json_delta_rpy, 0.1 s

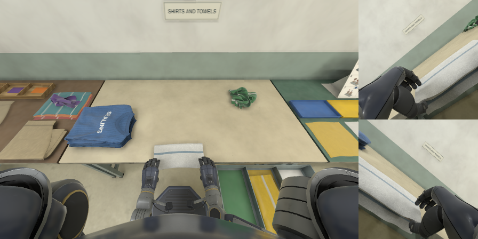R 281 -121 830, 61 3 -79, 79 5 61, 40, tips 15 19 124, 21 74 125, 4 74 126, -13 75 122, -28 76 109. L 274 118 830, 62 -3 -79, -79 3 -62, 40, tips 15 -19 124, 21 -74 125, 4 -74 126, -13 -75 122, -28 -77 109. Base. Head 0 54. Camera 103 -1 1515, 58 0 -81, 0 -100 0

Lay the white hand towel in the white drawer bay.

{"right": {"position": {"x": -5.8, "y": 0.0, "z": 1.1}, "rotation": {"roll": 0.0, "pitch": -0.5, "yaw": 0.0}, "grip": 0.68, "thumb": {"thumb_x": 0.0, "thumb_y": -8.0, "thumb_z": 0.0}, "index": {"index_x": 0.0, "index_y": 9.0, "index_z": 0.0}, "middle": {"middle_x": 0.0, "middle_y": 8.0, "middle_z": 0.0}, "ring": {"ring_x": 0.0, "ring_y": 7.0, "ring_z": 0.0}, "little": {"little_x": 0.0, "little_y": 7.0, "little_z": -1.0}}, "left": {"position": {"x": -5.7, "y": 0.0, "z": 0.2}, "rotation": {"roll": 0.0, "pitch": -1.0, "yaw": 0.0}, "grip": 0.68, "thumb": {"thumb_x": 0.0, "thumb_y": 8.0, "thumb_z": 0.0}, "index": {"index_x": 0.0, "index_y": -8.0, "index_z": 0.0}, "middle": {"middle_x": 0.0, "middle_y": -8.0, "middle_z": 0.0}, "ring": {"ring_x": 0.0, "ring_y": -7.1, "ring_z": 0.0}, "little": {"little_x": 0.0, "little_y": -8.0, "little_z": -1.0}}}
